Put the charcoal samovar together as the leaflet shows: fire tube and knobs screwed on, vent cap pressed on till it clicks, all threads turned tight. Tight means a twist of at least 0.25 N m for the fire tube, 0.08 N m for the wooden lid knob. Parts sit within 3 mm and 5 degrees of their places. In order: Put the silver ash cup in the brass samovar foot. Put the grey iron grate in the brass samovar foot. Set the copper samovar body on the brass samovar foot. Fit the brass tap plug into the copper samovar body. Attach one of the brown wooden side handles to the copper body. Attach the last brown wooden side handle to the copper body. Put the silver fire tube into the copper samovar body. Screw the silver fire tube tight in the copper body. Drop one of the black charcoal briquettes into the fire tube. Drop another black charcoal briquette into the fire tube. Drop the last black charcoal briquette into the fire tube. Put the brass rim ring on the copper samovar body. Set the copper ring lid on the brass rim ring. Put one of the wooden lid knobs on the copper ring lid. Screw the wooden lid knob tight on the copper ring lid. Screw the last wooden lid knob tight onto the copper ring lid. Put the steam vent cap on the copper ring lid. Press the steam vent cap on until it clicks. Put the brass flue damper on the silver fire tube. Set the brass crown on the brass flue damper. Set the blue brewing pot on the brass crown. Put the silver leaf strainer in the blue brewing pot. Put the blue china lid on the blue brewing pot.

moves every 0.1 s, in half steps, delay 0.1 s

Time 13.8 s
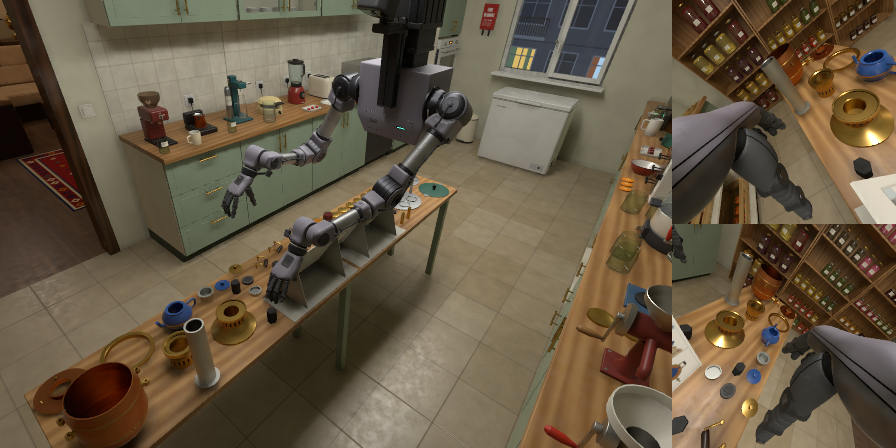C534 R410693564500600500436500423096t515488623i526605624m505606625r484606622l460602603e479660642 L459717477500600500564500577096t515512623i526395624m505394625r484394622l460398603e548650529

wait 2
Rr501490501l500498501
Rr504458494l505476507
Rr505437467l511447495
Rr504448447l512439467
Rr501477456l507461453
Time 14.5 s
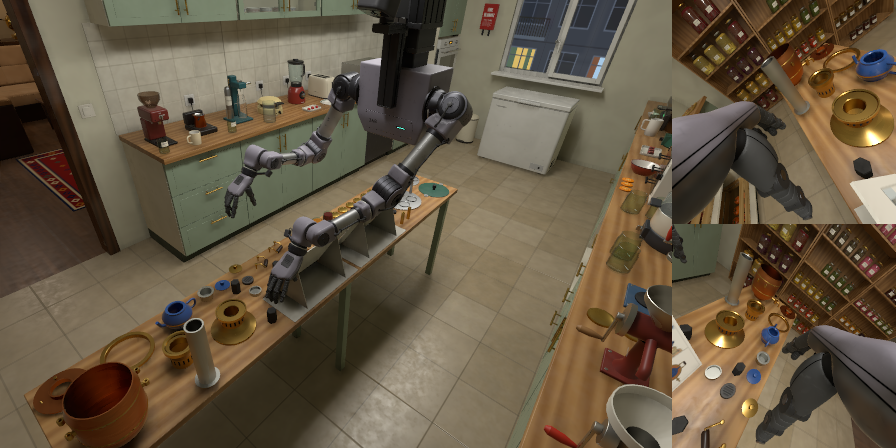C534 R410693564500600500436500423096t515488623i526605624m505606625r489551604l469562606e479660642 L459717477500600500564500577096t515512623i526395624m505394625r484394622l460398603e548650529

Rr500496478l502489465
Rr500499493l499502485
Rr500500495l500501494
L505498495500498500500
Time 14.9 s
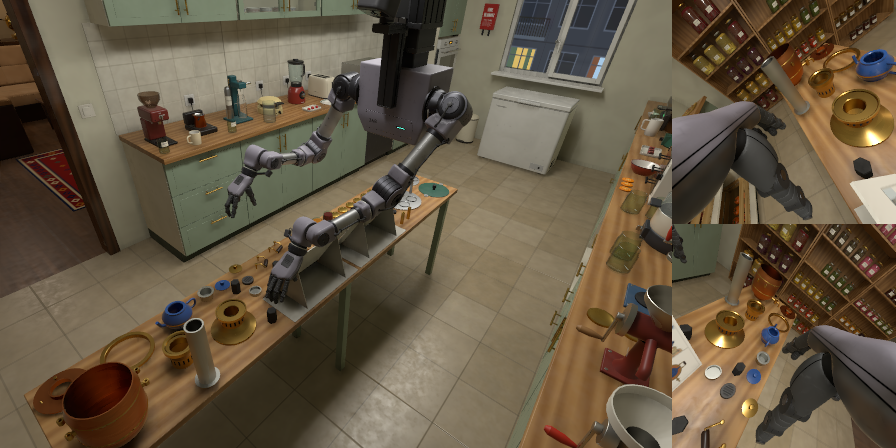C534 R410693564500600500436500423096t515488623i526605624m505606625r489539569l473538563e479660642 L459717477500600500564500577096t515512623i526395624m505394625r484394622l460398603e548650529

L513496486498496500500
L529490473496492497500
L544484457497488495500
L558478445495484495500
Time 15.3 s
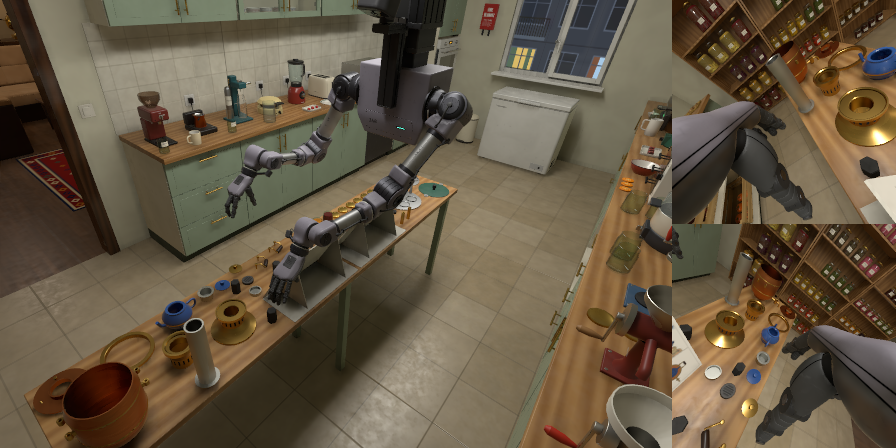C534 R410693564500600500436500423096t515488623i526605624m505606625r489540566l473538560e479660642 L464715472501600498560501580096t515512623i526395624m505394625r484394622l460398603e552653529

L568472437493482495500
L576468438493482495500
L577466442493480495500
L580462447493480493500
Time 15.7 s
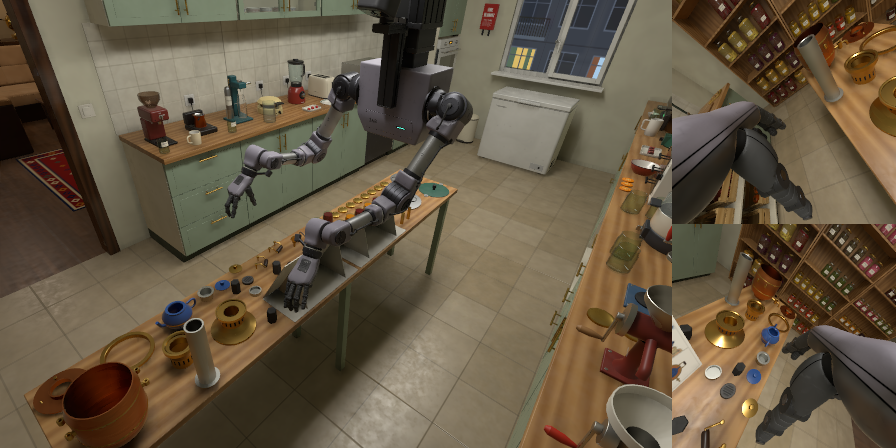C534 R410693564500600500436500423096t515488623i526605624m505606625r489540566l473538560e479660642 L479709459505600494549503587096t515512623i526395624m505394625r484394622l460398603e560657528

L579458453493480493500
L580454457493480495500
L583454464492482497500
L582452470490482496500
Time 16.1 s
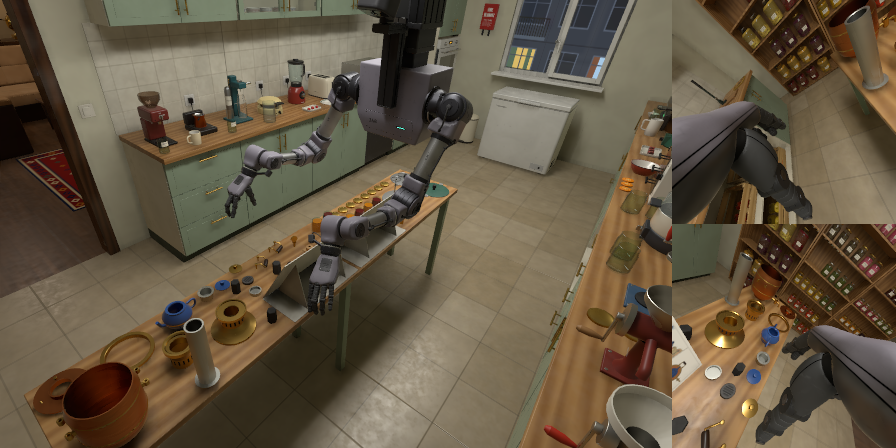C534 R410693564500600500436500423096t515488623i526605624m505606625r489540566l473538560e479660642 L495701450509599490537506593096t515512623i526395624m505394625r484394622l460398603e566660526

L583446476491480494500
L582444482493480495500
L581442488492482497500
L578444495490484496500
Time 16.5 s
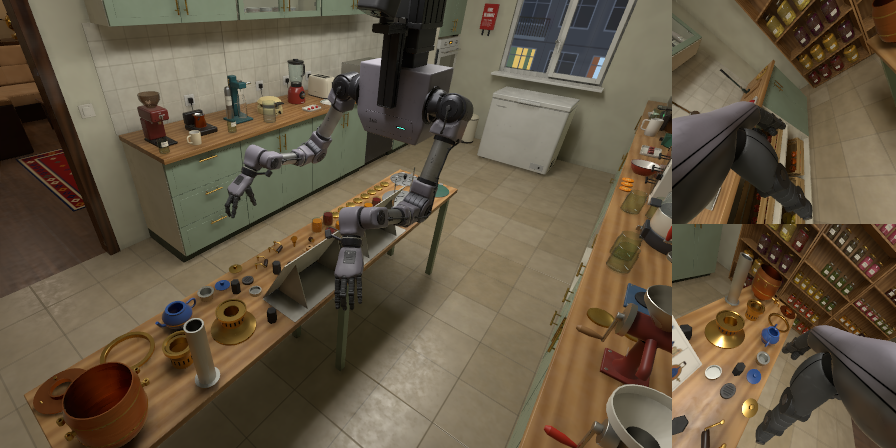C534 R410693564500600500436500423096t515488623i526605624m505606625r489540566l473538560e479660642 L513689444513598486524511596096t515512623i526395624m505394625r484394622l460398603e576663525

L571448500492486497500
L554460503494488499500
L534472502496492499500
L518486501498496498500
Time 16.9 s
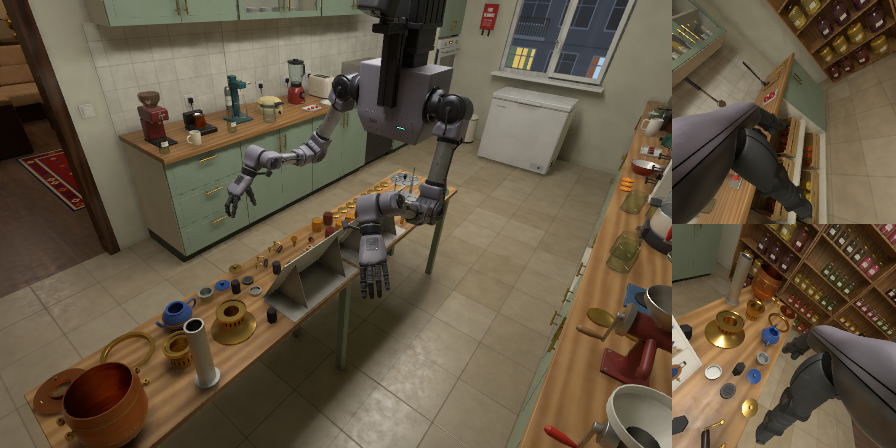C534 R410693564500600500436500423096t515488623i526605624m505606625r489540566l473538560e479660642 L530678444516597481513517598096t515512623i526395624m505394625r484394622l460398603e587665524

L506494499
hold
hold
hold
R500502500 L500502500
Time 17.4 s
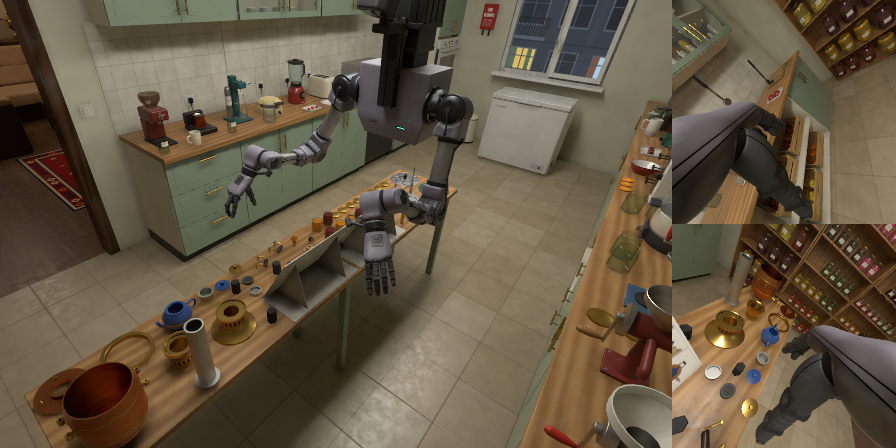C534 R410693564500600500436500423096t515488623i526605624m505606625r489540566l473538560e479660642 L531676444517597481512517598096t515512623i526395624m505394625r484394622l460398603e587665524

R500508500e500510500 L500510500e500510500
R500518500e500520500 L500518500e500520500
R500526500e500528500 L500526500e498528500
R500534500e500534500 L500534500e500534500
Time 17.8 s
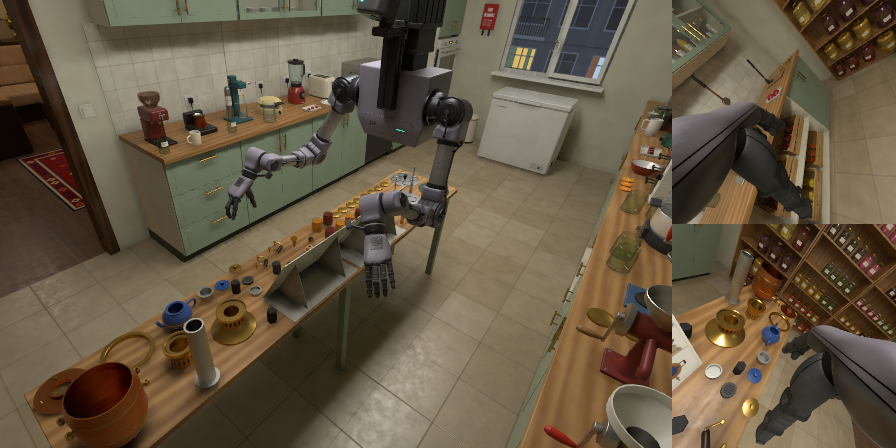C534 R410697564500600500436500423096t515488623i526605624m505606625r489540566l473538560e479664642 L531680444517597481512517598096t515512623i526395624m505394625r484394622l460398603e587669524

R500542500e502540500 L500542500e500540502
R500550500e504544499 L500550500e502542502
R500550500e504544499 L500550500e501542504
R500544500e502540500 L500544500e502540502
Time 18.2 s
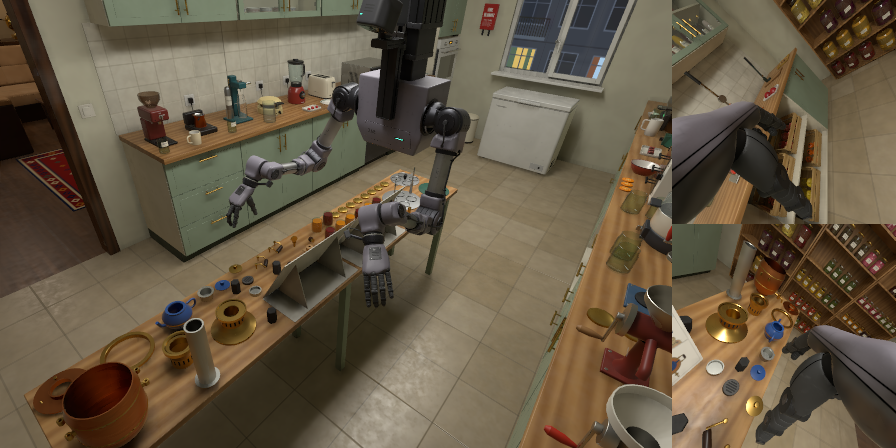C534 R410707564500600500436500423096t515488623i526605624m505606625r489540566l473538560e480673641 L531690444517597481512517598096t515512623i526395624m505394625r484394622l460398603e587678524

R500540500e500540500 L500540500e500540500
R500540500e500540500 L500540500e500542500
R500542500e500542500 L500542500e500542500
R500542500e500540500 L500542500e500540500
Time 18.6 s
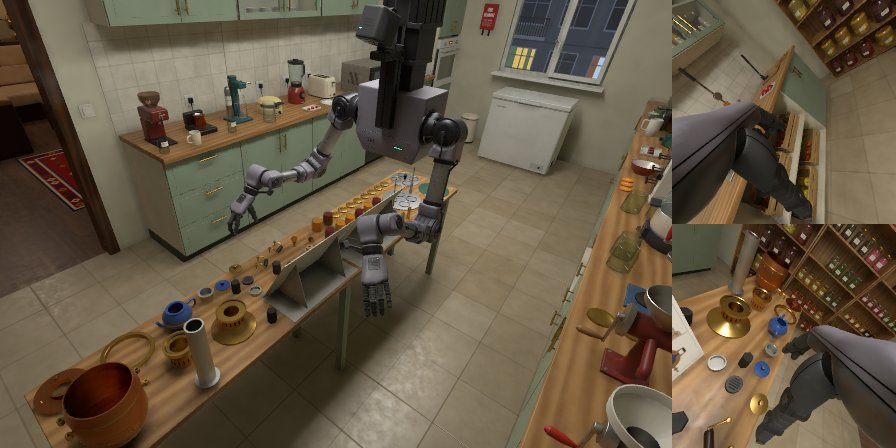C534 R410716564500600500436500423096t515488623i526605624m505606625r489540566l473538560e480682641 L531699444517597481512517598096t515512623i526395624m505394625r484394622l460398603e587686525

R500540500e500540500 L500540500e500542500
R500536500e498540502 L500536500e500540500
R500540500e500542502 L500540500e500542500
R500544500e500542500 L500544500e500542502
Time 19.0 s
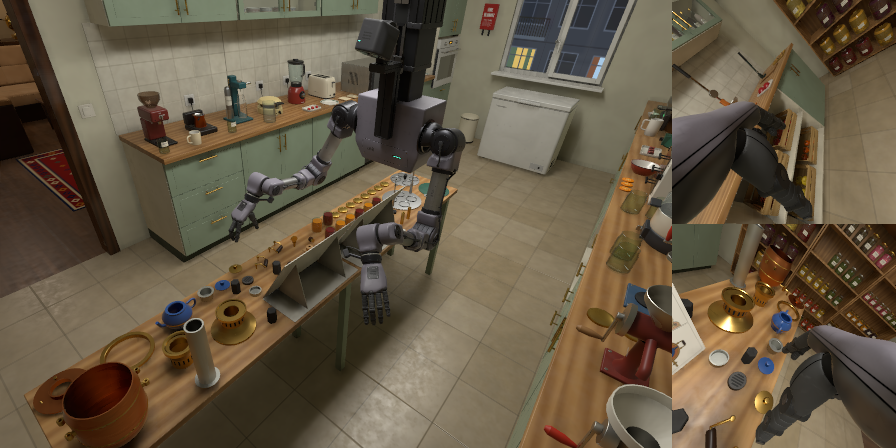C534 R410725564500600500436500423096t515488623i526605624m505606625r489540566l473538560e480691641 L531708444517597481512517598096t515512623i526395624m505394625r484394622l460398603e587695525

R500542500e500542500 L500542500e500542500
R500542500e500540500 L500542500e500542500
R500540500e500540502 L500540500e500540500
R500538500e500540502 L502538500e500540500
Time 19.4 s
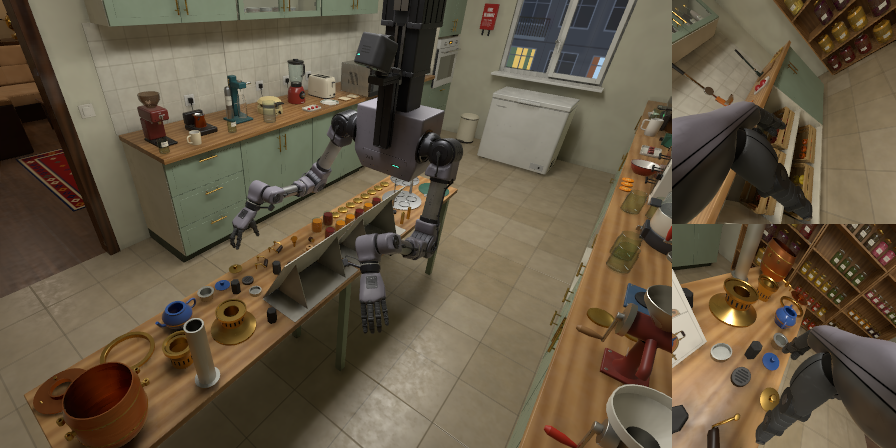C534 R410735564500600500436500423096t515488623i526605624m505606625r489540566l473538560e480700641 L531718444517597481512517598096t515512623i526395624m505394625r484394622l460398603e587705525

R500538500e500540502 L500538500e500540500
R500540500e500540500 L500540500e500540500
R500540500e500540500 L500542500e500540500
R500540500e500540500 L500540500e500540500
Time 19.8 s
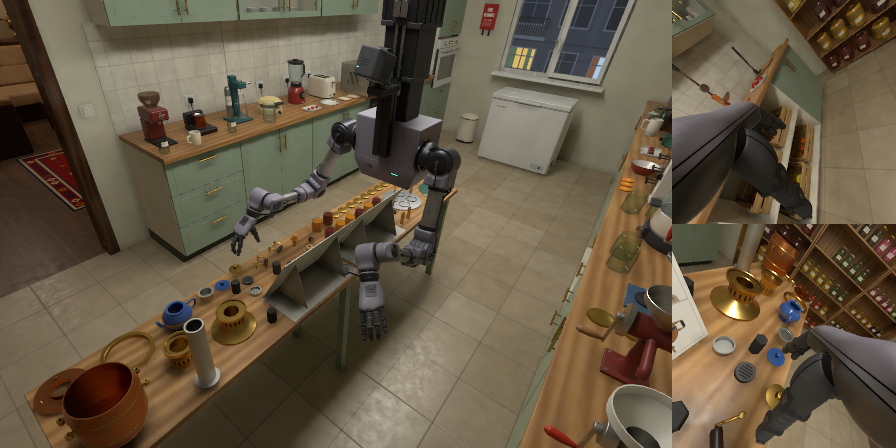C534 R410743564500600500436500423096t515488623i526605624m505606625r489540566l473538560e480709641 L531726444517597481512517598096t515512623i526395624m505394625r484394622l460398603e587713525

R500540500e500540500 L500540500e500540500
R500540500e500540500 L500538500e500540500
R500540500e500542500 L500540500e500542500
R500540500e500542500 L500542500e500542500
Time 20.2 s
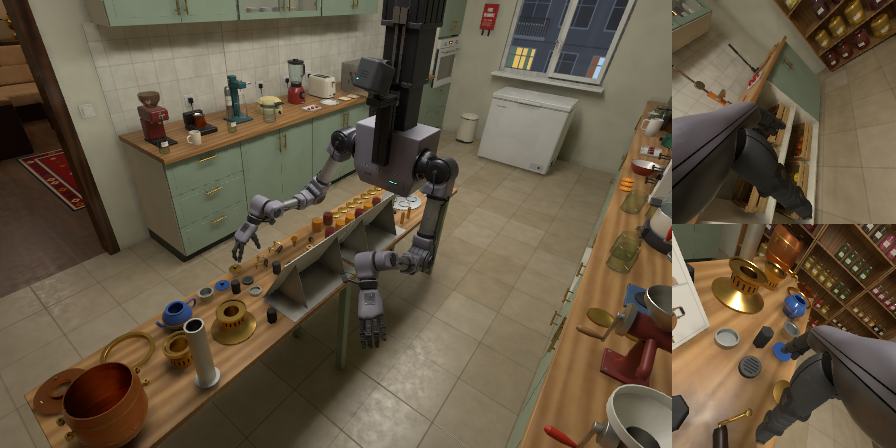C534 R410752564500600500436500423096t515488623i526605624m505606625r489540566l473538560e480718641 L531735444517597481512517598096t515512623i526395624m505394625r484394622l460398603e587722525

R500538500e500540502 L500538500e498540500
R500534500e498540502 L500534500e498540498
R500526500e495536503 L500526500e497536495
R500518500e496524501 L500518500e498526498
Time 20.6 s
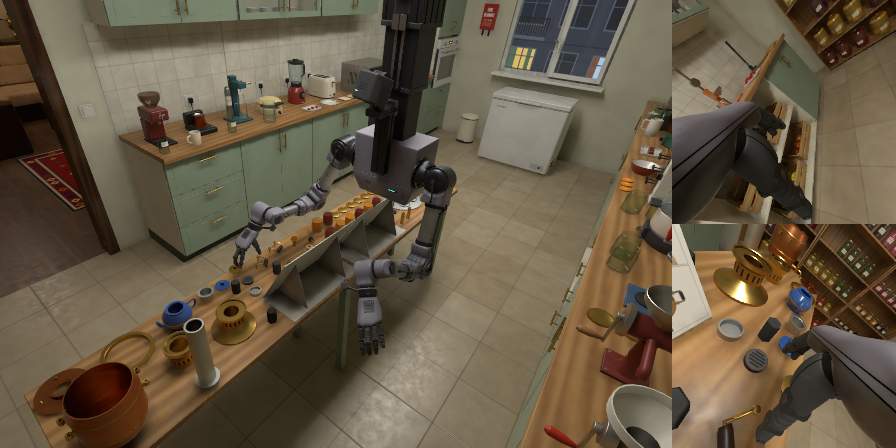C534 R410760564500600500436500423096t515488623i526605624m505606625r489540566l473538560e479727642 L531743444517597481512517598096t515512623i526395624m505394625r484394622l460398603e587731524

R500508500 L500508500
hold
hold
hold
hold
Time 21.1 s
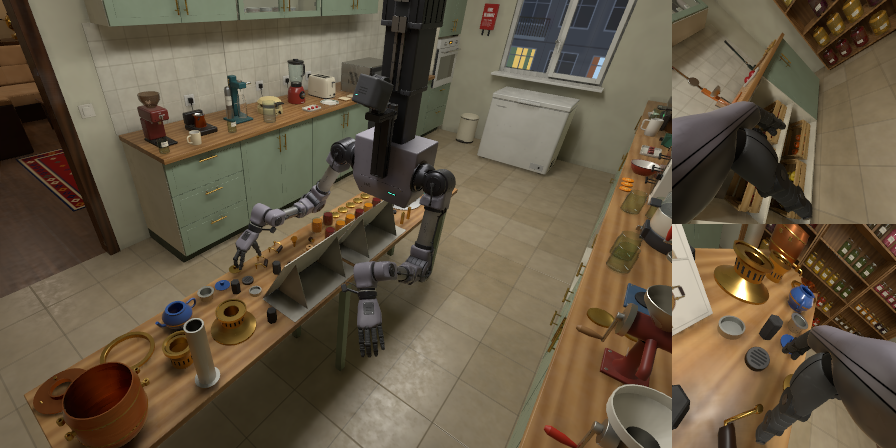C534 R410761564500600500436500423096t515488623i526605624m505606625r489540566l473538560e479728642 L531744444517597481512517598096t515512623i526395624m505394625r484394622l460398603e587732524

R504496490500496500500t500502501i500498501m500498500
R508488477502492500500t500506501i499495501m500494500
R513478458504484501500t500509501i499491501m500491500
R518470440504478499500t500510501i499490500m500489500
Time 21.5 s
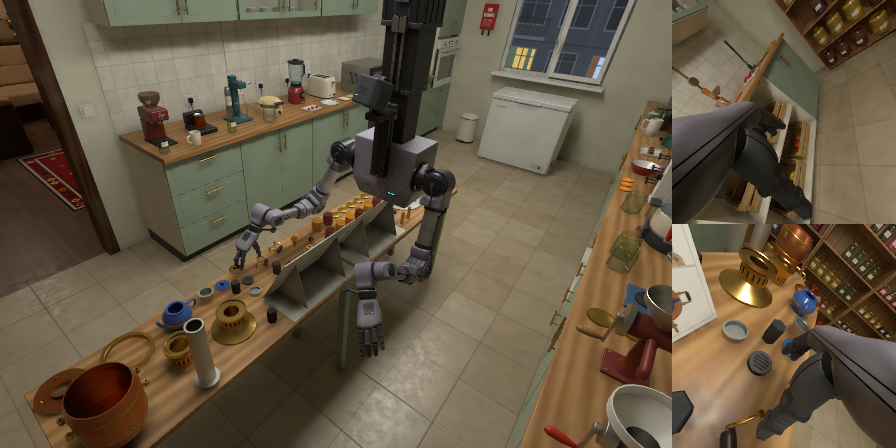C534 R412758560500600502441501419092t515494624i525600626m505601625r489540566l473538560e480729636 L531744444517597481512517598096t515512623i526395624m505394625r484394622l460398603e587732524

R525470427504472499500t500510500i499490500m500489500
R528478422504468499500t500510500i499491500m500490500
R527502424502466498500t500512501i500496501m500495500r500500499l500500499
R524526429498466500500t500501500i500501500m500499500r500499500
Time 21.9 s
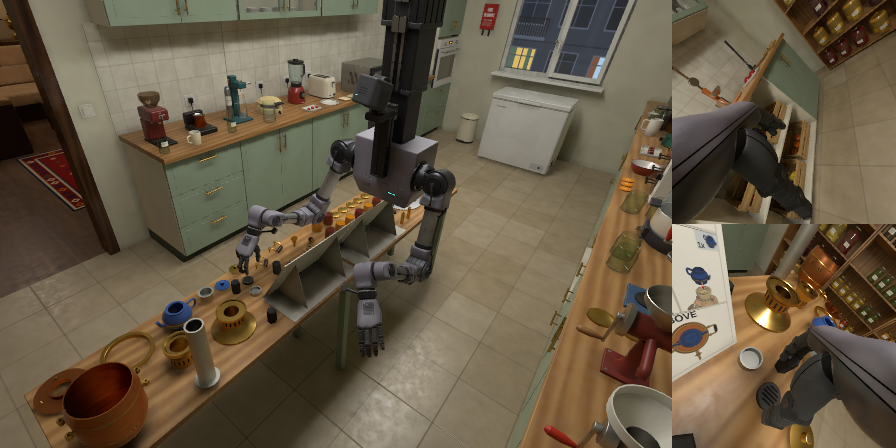C534 R418754543500600504462504408067t515506625i524588626m505589625r489540566l473538560e481731616 L531744444517597481512517598096t515512623i526395624m505394625r484394622l460398603e587732524

R521544439496470499500t500501500i500498500m500498500r500500501 L500500500
R517550450494474499500t500512499i500494500m500493499r500500499
R510540463494480499500t500499500i500502500m500499500r500501500l500500501
R505526481496490499500t500498499i500501499m500501500
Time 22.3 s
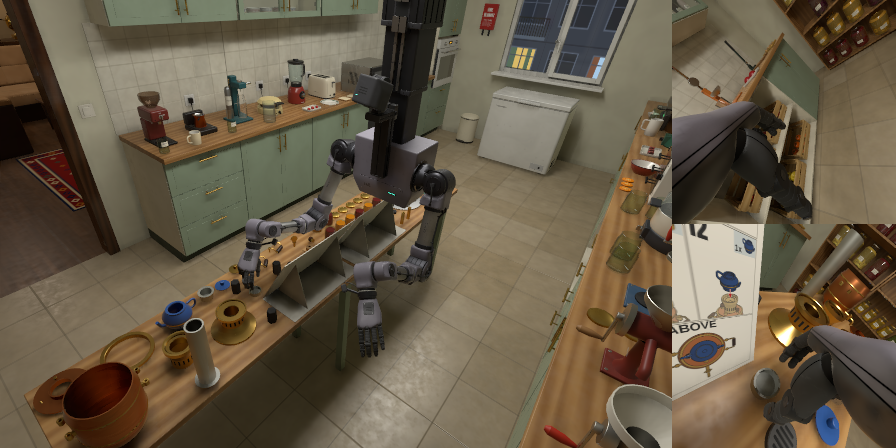C534 R421763533500600501480501402058t515513625i524586626m505585625r489540566l473538559e483731608 L531744444517597481512517598096t515512623i526395624m505394625r484394622l460398603e587732524

R504514490498496500500t500494500i500500499m500501501r500500501
Rt500497500i500498500m500501500
R500500500t500499500i500499500
hold
hold
